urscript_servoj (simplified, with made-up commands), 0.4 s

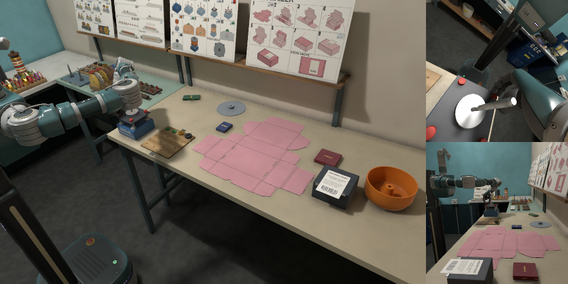R joints 88 20 -91 77 122 -104 -113, 477 -9 119, 0 0 -100, -99 11 0, 12, tips 15 32 125, 24 58 125, 6 60 125, -9 40 61, -21 40 55. Torso joints 657. Base. Camera -199 -1174 834, 60 53 -60, 60 -79 -9
servoj([1.5385, 0.3444, -1.5855, 1.3374, 2.1285, -1.8150, -1.9727])
rq_move(224)
set_thumb([0.015, 0.032, 0.125])
set_index([0.024, 0.058, 0.125])
set_middle([0.006, 0.060, 0.125])
set_ring([-0.009, 0.040, 0.061])
set_little([-0.021, 0.040, 0.055])
set_torso([0.657])
set_base([0.000, 0.000, 0.0000])

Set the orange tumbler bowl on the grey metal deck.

servoj([1.5842, 0.3435, -1.5429, 1.3381, 2.1679, -1.8700, -1.9330])
rq_move(157)
set_thumb([0.015, 0.019, 0.124])
set_index([0.024, 0.074, 0.125])
set_middle([0.006, 0.074, 0.125])
set_ring([-0.009, 0.040, 0.063])
set_little([-0.021, 0.040, 0.057])
set_base([0.000, 0.000, -0.0001])
